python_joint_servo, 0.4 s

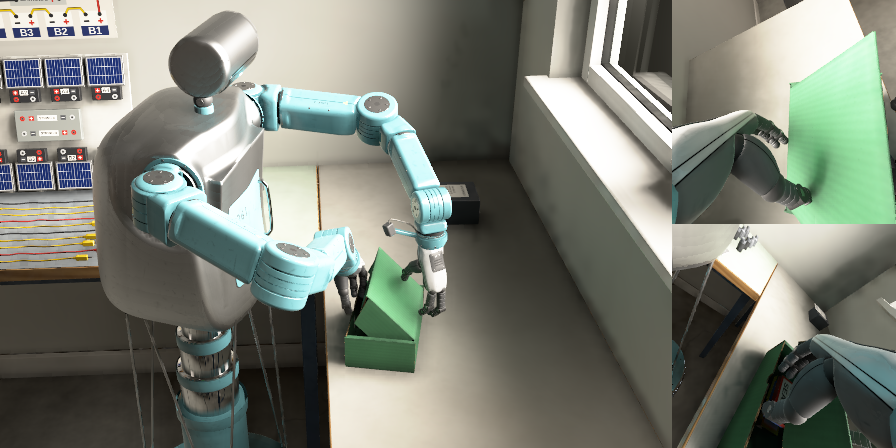R joints 91 32 -111 120 59 -35 13, 355 -10 912, 10 0 -100, 8 100 1, 49, tips 15 15 124, 21 79 125, 3 79 125. L joints 95 8 -110 71 95 -67 18, 485 42 910, -40 38 -83, -60 58 55, 72, tips 15 -2 124, 22 -87 126, 4 -93 125. Torso joints 337. Base. Camera 659 -1433 1898, -20 85 -48, 98 22 -2
right.servo_j([1.583, 0.561, -1.944, 2.101, 1.034, -0.617, 0.230])
right.gripper.move(0.049)
right.move_thumb(0.015, 0.015, 0.124)
right.move_index(0.021, 0.079, 0.125)
right.move_middle(0.003, 0.079, 0.125)
left.servo_j([1.658, 0.142, -1.926, 1.231, 1.660, -1.170, 0.308])
left.gripper.move(0.072)
left.move_thumb(0.015, -0.002, 0.124)
left.move_index(0.022, -0.087, 0.126)
left.move_middle(0.004, -0.093, 0.125)
torso.move(0.337)
base.move(0.000, 0.000, 0.000)

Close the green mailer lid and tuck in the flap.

right.servo_j([1.607, 0.554, -1.949, 2.069, 1.102, -0.599, 0.183])
right.move_middle(0.002, 0.079, 0.125)
left.servo_j([1.651, 0.107, -1.923, 1.174, 1.685, -1.215, 0.278])
left.gripper.move(0.074)
left.move_thumb(0.015, -0.001, 0.124)
left.move_index(0.022, -0.089, 0.126)
